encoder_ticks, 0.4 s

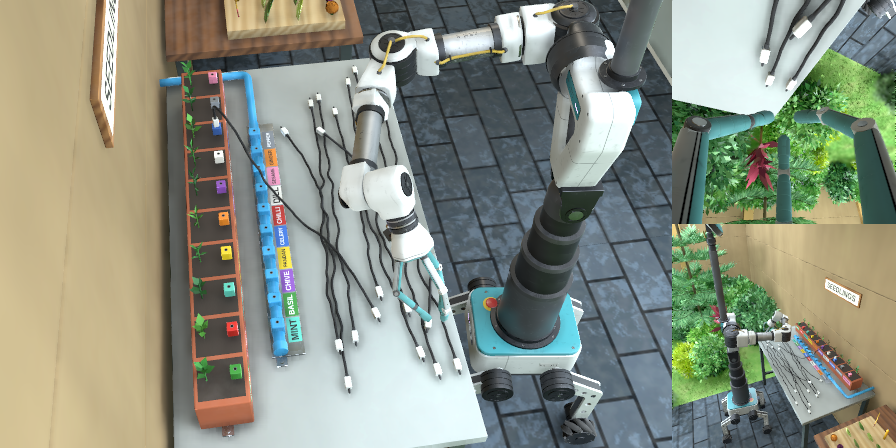R joints 85 0 -96 82 -67 59 68, 334 319 946, -36 46 -81, -93 -15 32, 27, tips 0 -20 199, 17 10 200, -17 10 199. Torso joints 361. Base. Camera 544 1156 2294, 0 -62 -78, -100 0 0
3014,2051,950,2977,1283,2722,2826,27,0,-20,199,17,10,200,-17,10,199,361,0,0,2048

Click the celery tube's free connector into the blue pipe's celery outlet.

3104,1966,924,2891,1137,2915,2755,27,0,-20,200,17,10,200,-17,10,199,360,0,0,2048
